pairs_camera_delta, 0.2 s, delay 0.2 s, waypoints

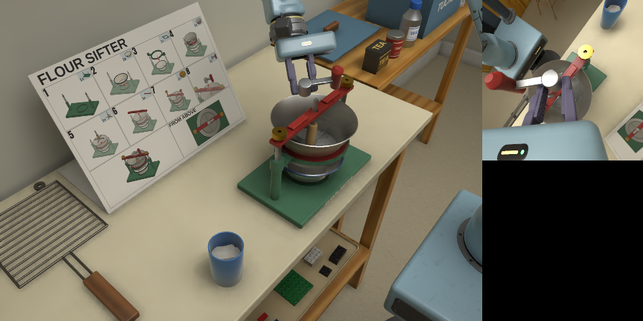R 102 -132 796, 17 99 -2, -99 17 0, 22. Camera 1509, 0 -73 -68

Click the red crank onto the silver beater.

position x=+25 y=-13 z=+22 rotation rx=-17.0 ry=-8.9 rz=-4.4 grip=-22
